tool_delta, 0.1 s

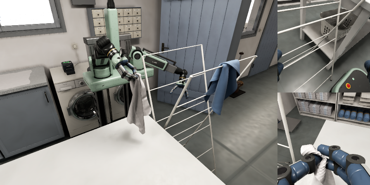R -29 308 714, 64 59 -49, -60 0 -80, 0, tips 0 -9 143, 12 -2 145, -12 3 143. L 354 710 1236, -30 54 -79, -95 -19 23, 126, tips 0 75 145, 12 -74 147, -12 -74 147. Camera 1583, -1 48 88, 100 2 0

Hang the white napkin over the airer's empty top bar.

R544454463506500496500t500518490i500482490m500492496 L500500500
